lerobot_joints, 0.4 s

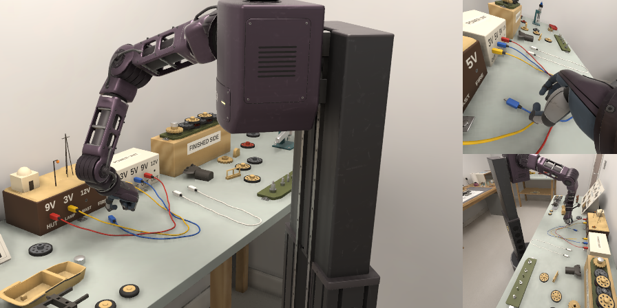R joints 67 50 -129 86 -108 77 38, 307 -400 53, 15 -36 -92, -93 -37 0, 9, tips 15 24 90, 15 55 91, 5 36 62, -8 33 56, -18 33 50. Torso joints 846. Base. Camera 323 968 664, -21 -92 -32, -98 22 2
{"j1.pos": 66.6, "j2.pos": 49.7, "j3.pos": -128.6, "j4.pos": 86.1, "j5.pos": -108.2, "j6.pos": 77.0, "j7.pos": 37.7, "grip.pos": 11, "thumb_x.pos": 15.0, "thumb_y.pos": 23.9, "thumb_z.pos": 90.4, "index_x.pos": 14.8, "index_y.pos": 55.4, "index_z.pos": 91.5, "middle_x.pos": 4.8, "middle_y.pos": 36.0, "middle_z.pos": 61.8, "ring_x.pos": -8.4, "ring_y.pos": 33.4, "ring_z.pos": 55.6, "little_x.pos": -17.9, "little_y.pos": 32.7, "little_z.pos": 49.9, "t1.pos": 846.1, "forward.pos": 0.0, "left.pos": 0.0, "turn_left.pos": 0.0}

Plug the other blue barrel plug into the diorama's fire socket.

{"j1.pos": 65.7, "j2.pos": 49.1, "j3.pos": -128.4, "j4.pos": 83.9, "j5.pos": -108.0, "j6.pos": 76.1, "j7.pos": 36.5, "grip.pos": 11, "thumb_x.pos": 14.9, "thumb_y.pos": 24.0, "thumb_z.pos": 90.4, "index_x.pos": 14.7, "index_y.pos": 55.3, "index_z.pos": 91.5, "middle_x.pos": 5.2, "middle_y.pos": 36.0, "middle_z.pos": 61.3, "ring_x.pos": -8.4, "ring_y.pos": 33.5, "ring_z.pos": 55.4, "little_x.pos": -17.2, "little_y.pos": 32.8, "little_z.pos": 49.0, "t1.pos": 846.0, "forward.pos": 0.1, "left.pos": -0.1, "turn_left.pos": 0.0}
